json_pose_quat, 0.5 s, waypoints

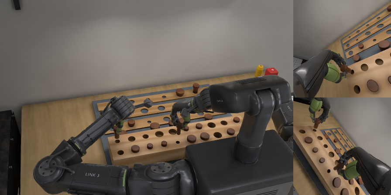R 391 30 164, 3 1 -100, 91 41 3, 15, tips 15 32 124, 24 62 125, 6 62 125, -10 43 56, -22 42 51. L 442 268 151, 4 1 -100, -99 -15 -4, 19, tips 15 -30 124, 24 -65 125, 6 -64 124, -10 -42 56, -22 -41 51. Base. Camera -486 434 1035, 75 -23 -61, -27 -96 3
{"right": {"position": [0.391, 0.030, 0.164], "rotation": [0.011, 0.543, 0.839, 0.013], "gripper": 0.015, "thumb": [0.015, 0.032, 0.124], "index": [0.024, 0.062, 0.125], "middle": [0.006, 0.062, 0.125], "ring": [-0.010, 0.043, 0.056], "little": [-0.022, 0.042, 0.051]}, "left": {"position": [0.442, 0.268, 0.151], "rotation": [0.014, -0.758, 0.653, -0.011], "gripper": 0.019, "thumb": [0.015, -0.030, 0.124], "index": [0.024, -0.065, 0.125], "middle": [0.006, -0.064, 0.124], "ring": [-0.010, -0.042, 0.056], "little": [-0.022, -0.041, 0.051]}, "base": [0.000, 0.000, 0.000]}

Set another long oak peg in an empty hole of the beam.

{"right": {"position": [0.379, 0.035, 0.150], "rotation": [0.010, 0.541, 0.841, 0.012], "gripper": 0.000, "thumb": [0.017, 0.046, 0.119], "index": [0.023, 0.053, 0.122], "middle": [0.006, 0.056, 0.123], "ring": [-0.010, 0.044, 0.056]}, "left": {"position": [0.441, 0.268, 0.150], "rotation": [0.012, -0.757, 0.653, -0.008], "gripper": 0.005, "thumb": [0.016, -0.045, 0.120], "index": [0.022, -0.055, 0.122], "middle": [0.006, -0.059, 0.123], "ring": [-0.009, -0.041, 0.057], "little": [-0.021, -0.041, 0.051]}}
